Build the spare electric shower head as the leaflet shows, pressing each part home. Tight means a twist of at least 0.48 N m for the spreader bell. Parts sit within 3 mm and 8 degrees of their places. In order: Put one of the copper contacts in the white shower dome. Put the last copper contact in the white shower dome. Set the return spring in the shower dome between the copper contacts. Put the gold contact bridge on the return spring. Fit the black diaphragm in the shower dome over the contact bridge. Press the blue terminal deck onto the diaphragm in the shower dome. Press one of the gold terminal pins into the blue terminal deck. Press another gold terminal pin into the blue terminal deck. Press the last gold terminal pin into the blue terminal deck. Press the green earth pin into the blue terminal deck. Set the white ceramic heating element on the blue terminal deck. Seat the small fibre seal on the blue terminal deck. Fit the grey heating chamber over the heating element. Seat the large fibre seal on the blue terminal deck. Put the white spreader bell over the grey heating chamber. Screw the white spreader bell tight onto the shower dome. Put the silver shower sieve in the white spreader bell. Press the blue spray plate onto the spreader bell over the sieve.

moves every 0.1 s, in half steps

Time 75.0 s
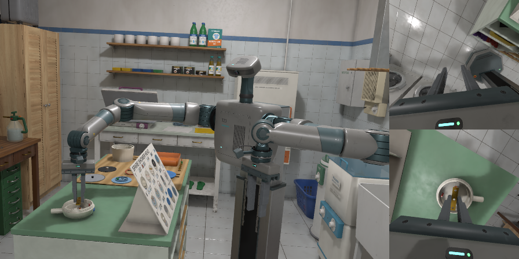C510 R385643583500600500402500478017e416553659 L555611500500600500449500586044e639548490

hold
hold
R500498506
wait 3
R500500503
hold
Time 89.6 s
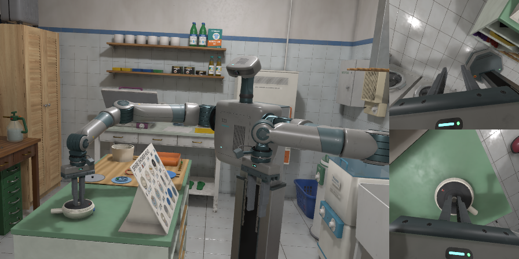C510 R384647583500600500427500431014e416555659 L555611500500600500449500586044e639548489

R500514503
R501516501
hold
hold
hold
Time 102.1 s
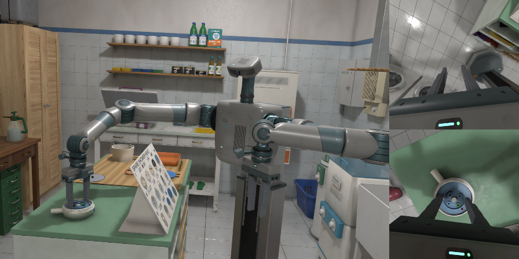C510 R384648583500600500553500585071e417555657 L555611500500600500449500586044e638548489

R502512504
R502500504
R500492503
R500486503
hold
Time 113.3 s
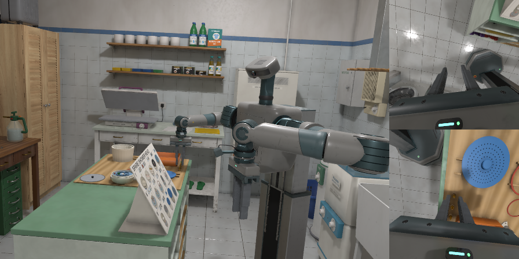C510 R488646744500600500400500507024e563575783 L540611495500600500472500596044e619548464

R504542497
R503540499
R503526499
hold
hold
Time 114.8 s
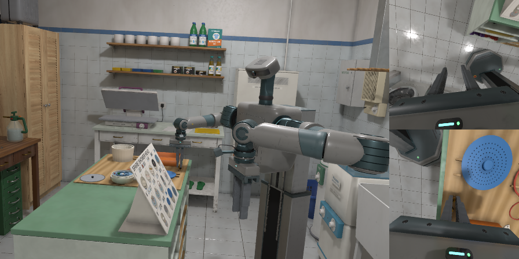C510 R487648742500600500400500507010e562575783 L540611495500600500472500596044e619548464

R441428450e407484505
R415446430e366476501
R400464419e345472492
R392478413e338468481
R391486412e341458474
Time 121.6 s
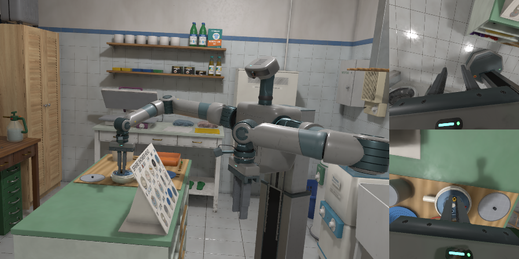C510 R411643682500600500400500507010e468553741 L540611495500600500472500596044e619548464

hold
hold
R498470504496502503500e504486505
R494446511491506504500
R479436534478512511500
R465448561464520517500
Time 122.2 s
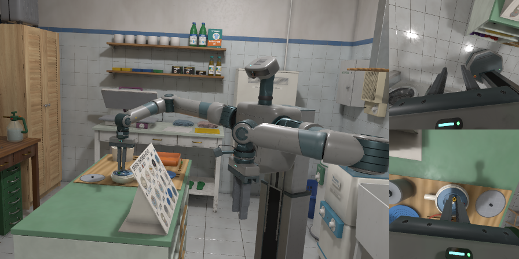C510 R409637683497600496401498510010e470551745 L540611495500600500472500596044e619548464

R449474586448528522500
R440494599436534522500
R437514605431536522500
R437526605430536521500
R443540594438532519500
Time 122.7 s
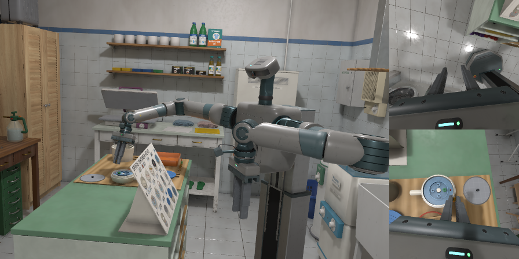C510 R399635699482591462405494531010e488558763 L540610495500600500472500596044e619548464

R450552585446528516500
R460560567458522511500
R473568547468516508500
R484558526481510506500
R493538512489506503500
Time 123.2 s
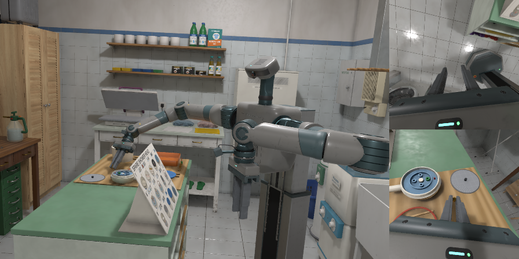C510 R391647713467571438412500547010e490564764 L540611495500600500472500596044e619548464

hold
hold
hold
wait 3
R503496499
R504496497
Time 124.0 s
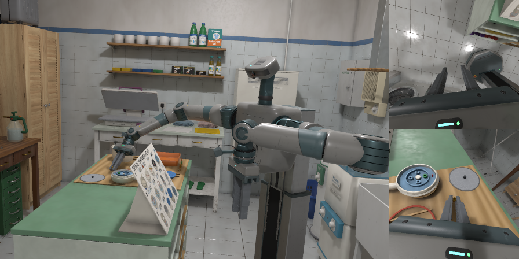C510 R390650714465569436412501548010e489565763 L540611495500600500472500596044e619548464

R505496496
hold
hold
R503496499
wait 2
R502502501
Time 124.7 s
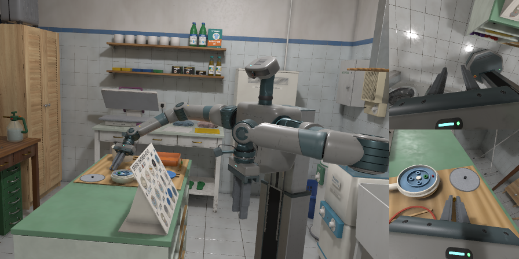C510 R390650714465569436412501548010e489565763 L540611495500600500472500596044e619548464

R502506501
R503510499
R503512499
R503512499
R502512501
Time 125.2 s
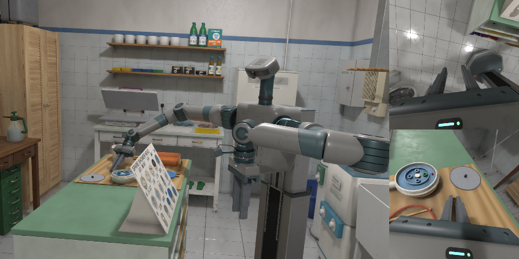C510 R390653714465569436412501548010e489566763 L540611495500600500472500596044e619548464

hold
hold
R503500499
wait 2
R503498499502500501510
R503498499502500501505
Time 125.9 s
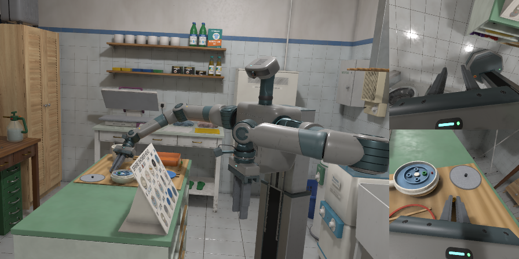C510 R390653714465569436412500548011e488566762 L540611495500600500472500596044e619548464

hold
hold
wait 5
R502498501
hold
hold
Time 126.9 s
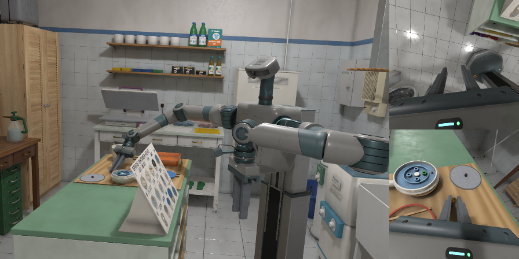C510 R390653714465569437412500548015e488566762 L540611495500600500472500596044e619548464

R502498501500500500513
hold
hold
hold
R503492499504498500500
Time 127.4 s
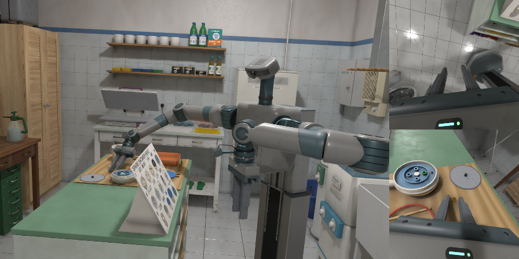C510 R390653714465569437412500548028e488566762 L540611495500600500472500596044e619548464

R503480499514494499500
R503472499530488495500e489474494
R504474502546482491500e474466484
R504478502559476486500
R501482503566472483500
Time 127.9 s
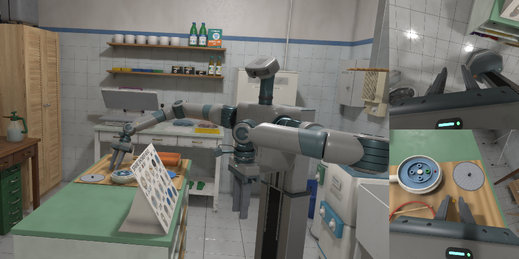C510 R391650714474582450408494539028e486561761 L540611495500600500472500596044e619548464

R501480503567470481500
R500480504568468480500
R502480505564468478500
R503480506560470477500
R503484506547476480500
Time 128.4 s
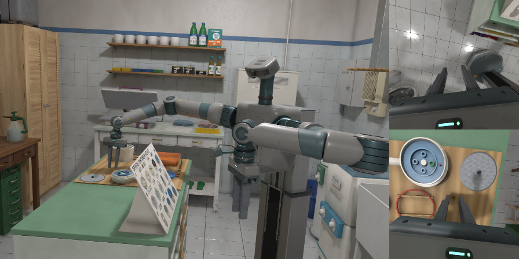C510 R390647715493599488401495515028e473554748 L540611495500600500472500596044e619548464

hold
hold
hold
hold
hold
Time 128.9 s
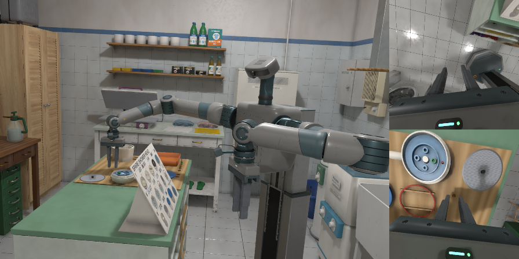C510 R391646716499600500400499509028e468553742 L540610495500600500472500596044e619548464

hold
hold
R504498497
hold
hold
R503498499
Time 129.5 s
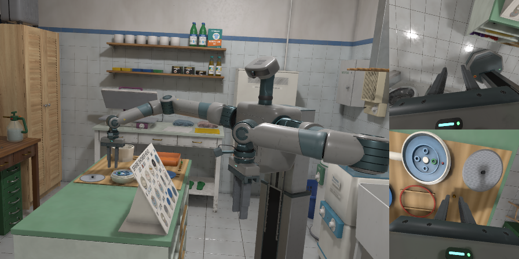C510 R391646715499600500400499509028e468553742 L540611495500600500472500596044e619548464

hold
hold
R503518499501500498496e490504485
R501534498e486506479
R501542498
R502536501
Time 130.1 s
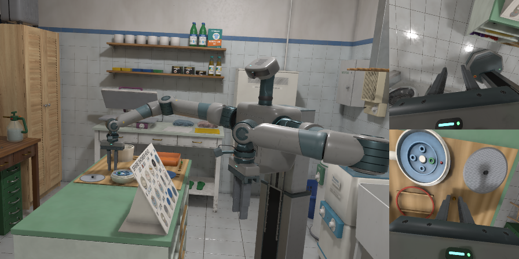C510 R391651715500600500400500509024e467554740 L540611495500600500472500596044e619548464

R502522501
hold
hold
hold
R503498499500500500475
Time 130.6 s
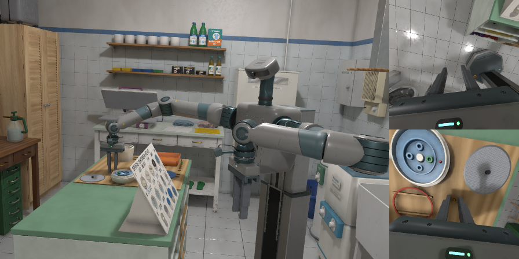C510 R391653715500600500400500509022e466555740 L540611495500600500472500596044e619548464

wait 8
R504496502
hold
hold
hold
hold
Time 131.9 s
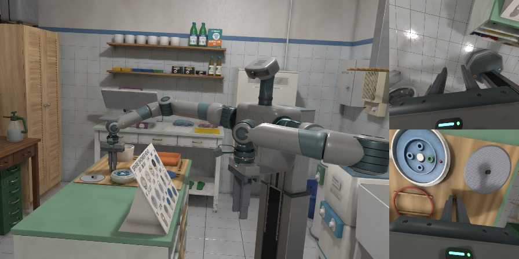C510 R391653715501600500400500509010e466555740 L540611495500600500472500596044e619548464

R504464497
R506430492
R521402470
R537400447
R555422418
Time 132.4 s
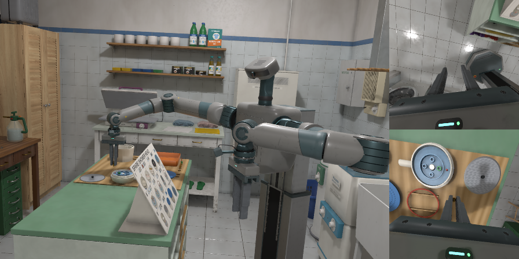C510 R393641711500600500400500509010e469550743 L540611495500600500472500596044e619548464

R566450397
R575480386e498480495
R576498384e491484486
R566514397e487492482
R554524420e485502481
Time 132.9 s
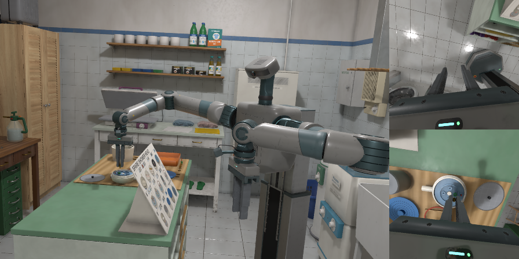C510 R407636690500600501400500509010e469546743 L540611495500600500472500596044e619548464

R534522450e486510484
R518512475
hold
hold
hold
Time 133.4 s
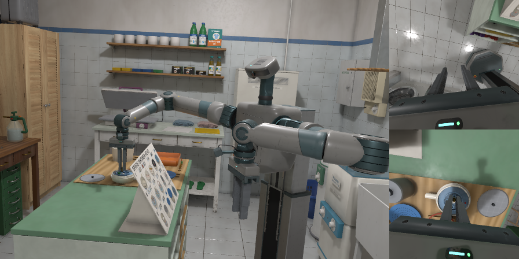C510 R411639683501600500400500509010e468547741 L540611495500600500472500596044e619548464

R503508499
R503516499499498502500
R503516499
hold
hold
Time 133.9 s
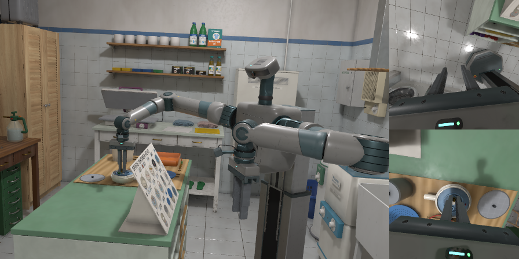C510 R411641683500600500400500508010e468548741 L540611495500600500472500596044e619548464

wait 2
R502500501
R501504503
hold
R502504501
R502504501
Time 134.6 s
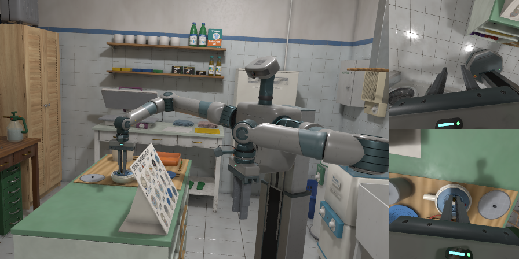C510 R411642683500600500400500508010e468548741 L540611495500600500472500596044e619548464

hold
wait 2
R502506501
R502510501
hold
hold
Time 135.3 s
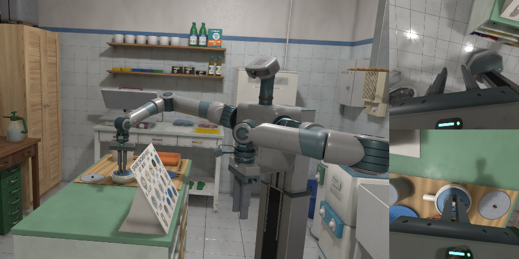C510 R411643683500600500400500508010e468549741 L541611495500600500472500596044e619548464

R502508501
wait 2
R502510501
R502514501
R502518501
R502522501
hold
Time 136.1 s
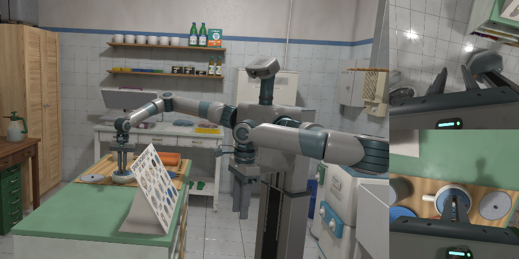C510 R411644683500600500400500508010e467549741 L541611495500600500472500596044e619548464

hold
hold
hold
R503506504
R503498504
R503492504
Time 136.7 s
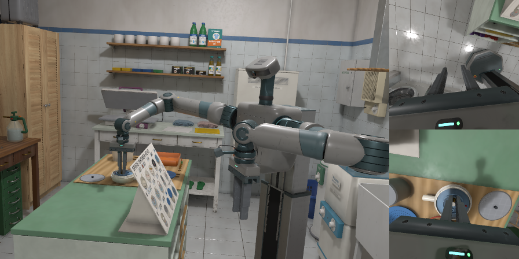C510 R411644683500600500400500508010e467549741 L541611495500600500472500596044e619548464

R502488501
R502488501
R503488499
hold
hold
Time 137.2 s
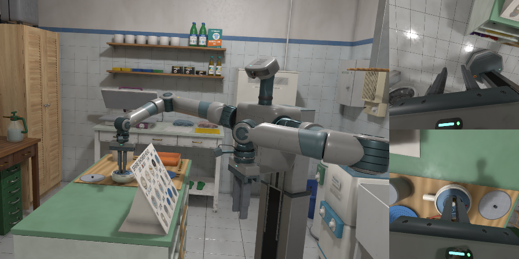C510 R411643683500600500400500508010e468549741 L540610495500600500472500596044e619548464

hold
R502502501
R502508501
hold
R502504501500500500510
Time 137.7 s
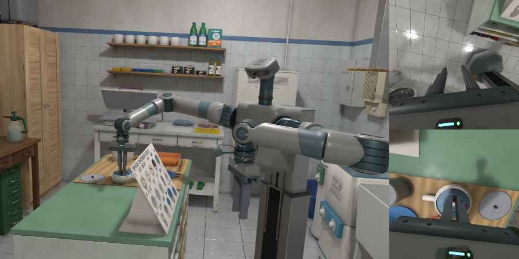C510 R411644683500600500400500508010e468549741 L540611495500600500472500596044e619548464

R502500501500500500507
hold
hold
hold
hold
R503470499
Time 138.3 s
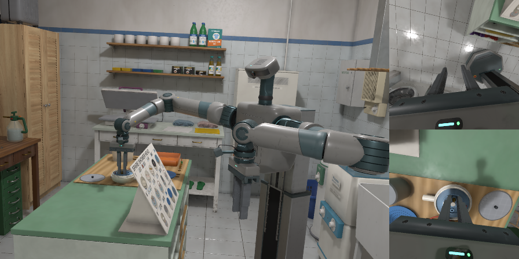C510 R411644683500600500400500508017e468549741 L540611495500600500472500596044e619548464

R505442503500500500511
R521430516
R542440536e539484546
R569464562
R588484581
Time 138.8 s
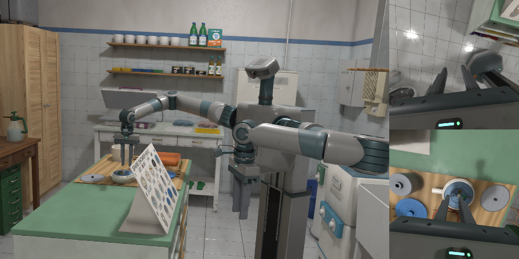C510 R418633689500600500400500508028e474547748 L540611495500600500472500596044e619548464

R600500592
R606508598
R606510598
R607512596
R609512597
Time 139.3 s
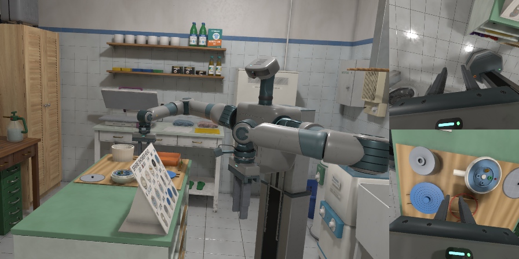C510 R438635709499600499400499508028e496557768 L540611495500600500472500596044e619548464

R609514597e631570565
R608512599
R609514597
R609514597e644572536
R609514597e650566528
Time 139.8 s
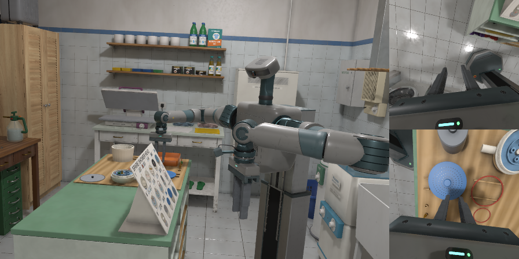C510 R460638729499600499400499508028e525572780 L540611495500600500472500596044e619548464

R609512597e649558518
R609512597e649548510
R607514596e648538502
R604518594e642530494
R590526582e626522490
